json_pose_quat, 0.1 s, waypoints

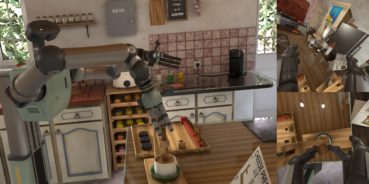R 674 -249 261, 34 6 -94, 17 -98 0, 23, tips 0 -22 144, 23 78 145, 0 19 146, -23 81 144. L 694 148 456, 85 -51 -7, -44 -78 44, 126, tips 0 76 145, 23 -74 147, 0 -74 147, -23 -74 147. Base. Camera 774 -1299 675, -17 95 -26, 98 16 -7
{"right": {"position": [0.674, -0.249, 0.261], "rotation": [0.015, -0.981, -0.086, -0.174], "gripper": 0.023, "thumb": [0.000, -0.022, 0.144], "index": [0.023, 0.078, 0.145], "middle": [0.000, 0.019, 0.146], "ring": [-0.023, 0.081, 0.144]}, "left": {"position": [0.694, 0.148, 0.456], "rotation": [0.327, 0.730, -0.031, 0.599], "gripper": 0.126, "thumb": [0.000, 0.076, 0.145], "index": [0.023, -0.074, 0.147], "middle": [0.000, -0.074, 0.147], "ring": [-0.023, -0.074, 0.147]}, "base": [0.000, 0.000, 0.000]}

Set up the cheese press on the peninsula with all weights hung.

{"right": {"position": [0.674, -0.249, 0.241], "rotation": [0.016, -0.981, -0.085, -0.175], "gripper": 0.009, "thumb": [0.000, 0.000, 0.135], "middle": [0.000, -0.016, 0.127], "ring": [-0.023, 0.080, 0.145]}}
